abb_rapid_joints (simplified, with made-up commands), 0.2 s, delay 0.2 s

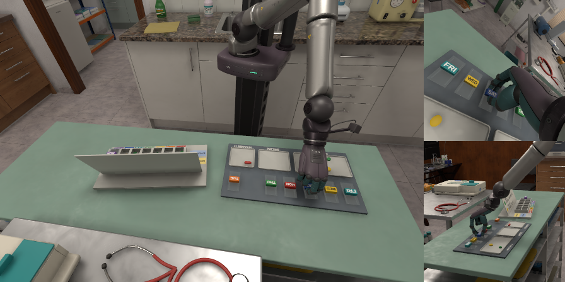R joints -65 60 -26 84 15 8 22, 512 435 835, 0 0 -100, 93 36 0, 14, tips 15 30 124, 24 58 126, 7 59 126, -10 40 59, -21 40 54. Torso joints 705. Base. Camera 988 385 1414, -61 -38 -69, -50 87 -4
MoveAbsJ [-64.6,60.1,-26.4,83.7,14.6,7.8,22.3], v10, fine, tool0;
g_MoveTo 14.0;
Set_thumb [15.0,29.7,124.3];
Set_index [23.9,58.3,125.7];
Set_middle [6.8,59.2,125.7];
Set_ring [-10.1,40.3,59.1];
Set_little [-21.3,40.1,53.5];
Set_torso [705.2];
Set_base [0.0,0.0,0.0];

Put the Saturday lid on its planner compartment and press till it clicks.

MoveAbsJ [-61.2,51.4,-24.5,91.0,12.3,7.2,18.3], v200, fine, tool0;
g_MoveTo 0.0;
Set_thumb [16.2,38.7,121.7];
Set_index [23.0,53.6,124.9];
Set_middle [6.5,55.6,124.4];
Set_ring [-10.6,42.1,57.4];
Set_little [-20.8,40.6,52.9];
Set_base [-0.1,0.1,0.0];
